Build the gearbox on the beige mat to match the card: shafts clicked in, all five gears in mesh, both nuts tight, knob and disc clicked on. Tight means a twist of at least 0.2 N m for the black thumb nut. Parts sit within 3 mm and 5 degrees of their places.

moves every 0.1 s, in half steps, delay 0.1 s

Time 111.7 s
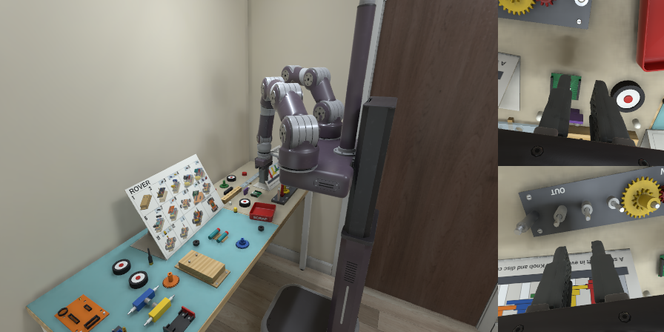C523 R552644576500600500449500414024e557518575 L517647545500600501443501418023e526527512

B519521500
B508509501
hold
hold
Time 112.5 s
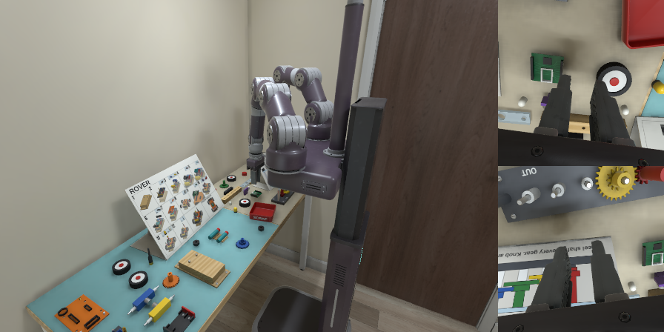C523 R543645574500600500449500414024e545518572 L508647542500600501444500417023e515528509

hold
hold
R479480502 L501498468
R456464503 L495498438
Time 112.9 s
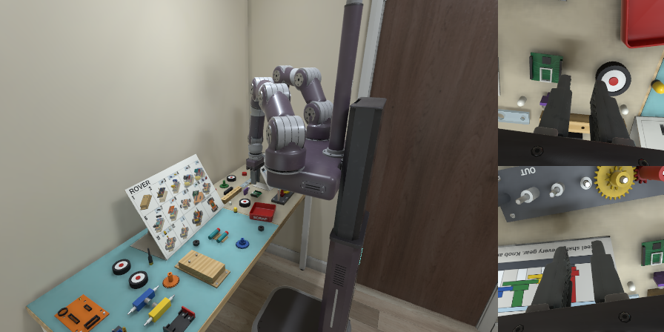C523 R542643574500600500449499414024e544516571 L508647540499600500444500417023e514527508

R455462501 L494496437
R467472501 L496496450500498500500
R473476503 L498498461
R475478502 L499498462
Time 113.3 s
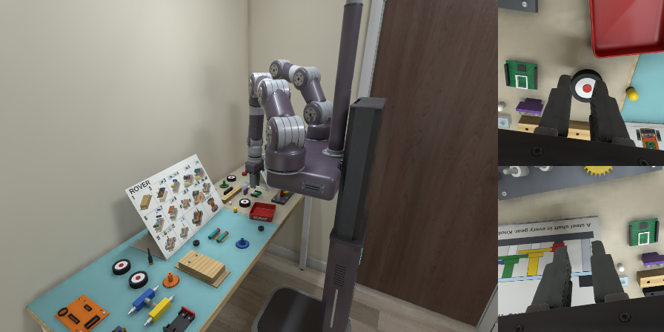C523 R533636575500600500449500414024e540510566 L507646529500600501444501417023e513523506

R474478501 L498498461
R477482498500500500540 L495498446
R489490498500500500540 L487496420500498500500
R498496497501500502540 L487496420
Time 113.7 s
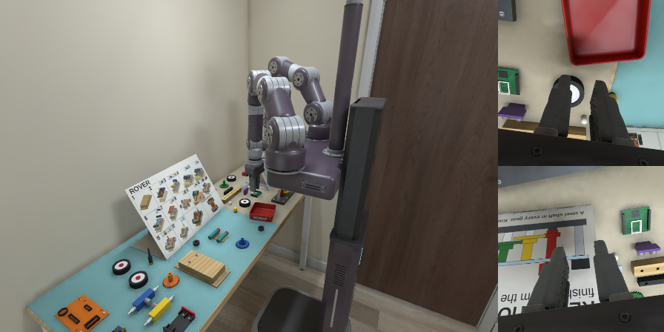C523 R529633576500600500449500414060e539508564 L505646517500600501445500417023e510520502

R501498497501500502530 L493498454
R502498499500500500500e479494523
Re471492539
Re482498524
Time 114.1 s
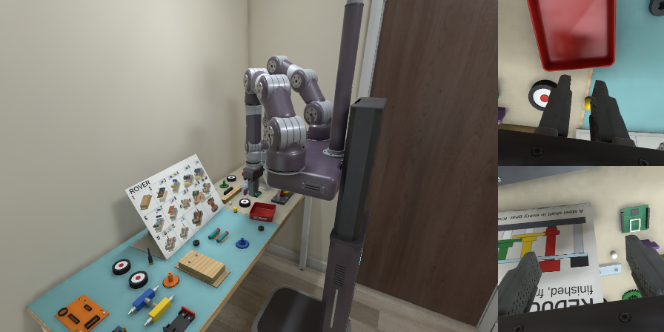C523 R529633575500600500449500414090e537507566 L505646511500600501445501417023e508519501

Re487498516
Re488496515
Re488498515
Re487498516
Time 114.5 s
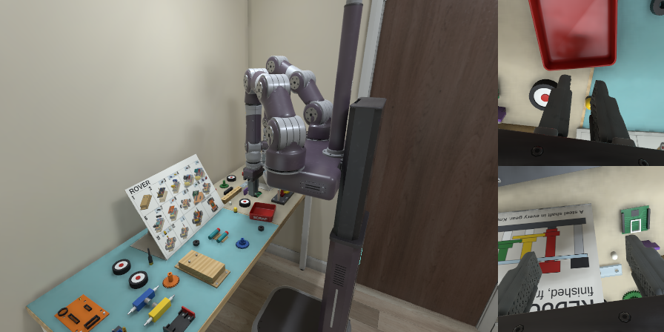C523 R529633575500600500449500414090e537507567 L504646511500600501445500416023e508519500

Re488498518
Re488498515
hold
hold
R465470502 L499498496
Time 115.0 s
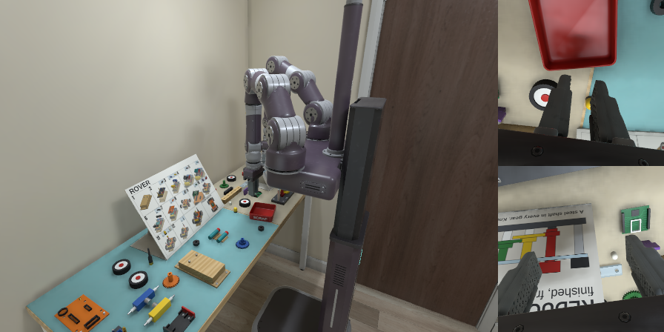C523 R529633576500600500449500414090e537507567 L504646512500600501445500417023e508519500

R431444508e494480477 L495498489e489496509
R415444509 L485496452
R406456510e488488479 L474498414e455494487
R403476509 L468498399500498500500
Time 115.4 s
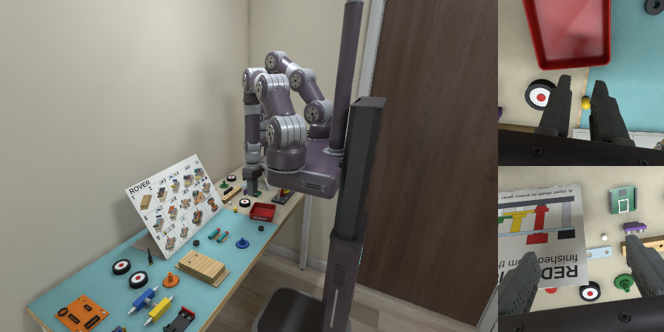C523 R517625577500600500449500414090e534502561 L503645507500600501445500416023e506518500

R400494509 L464496399
R403516510 L458496401
R410536510 L453496401499498503500
R417552510 L451496405
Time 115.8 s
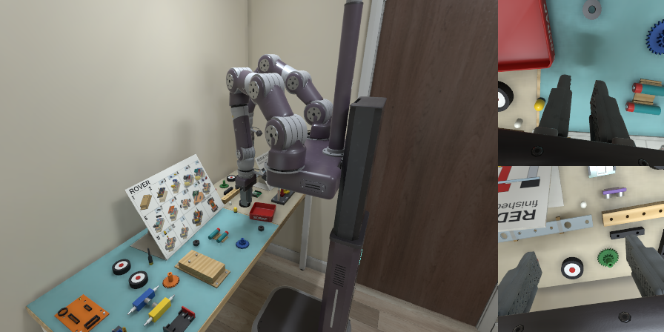C523 R496623579500600500449500414090e525507557 L495645486501600501446501416023e491518492

R422562506 L448496407498498501500
R425566507 L442496409
R431564508502502503500 L437496412498498501500
R442552507 L434496416
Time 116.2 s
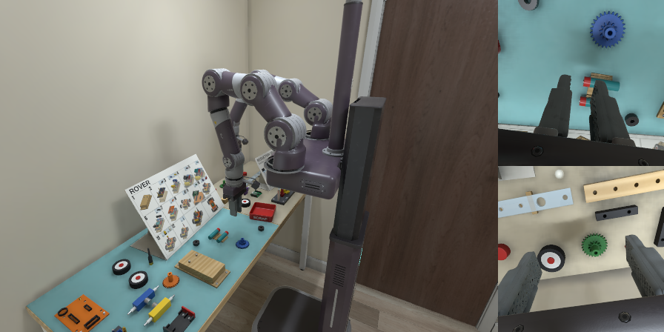C523 R478636581501600499449500414090e514524559 L483644466500600501447501415023e473518472

R459538503 L433496422498498501500
R481520503 L443496437
R496506501 L458498456
L477498477497498502500
